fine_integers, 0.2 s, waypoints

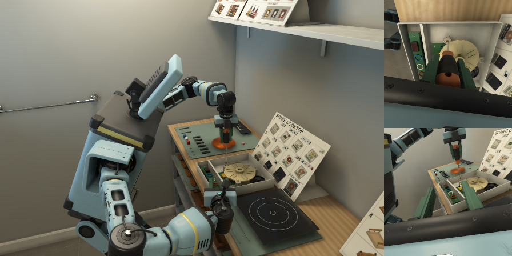R 442 -196 205, 1 100 -1, 100 -1 1, 50. L 498 184 197, 0 0 -100, 100 8 0, 33. Base. Camera 395 -1115 855, -5 91 -42, 100 3 -4
44203,-19595,20505,-12235,-12183,-12166,5027,49836,18357,19657,21276,23112,66,3259,0,0,0

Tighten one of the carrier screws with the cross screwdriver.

44195,-19603,20499,-12326,-12108,-12192,5027,49735,18352,18957,21357,23025,73,17,2,4,0
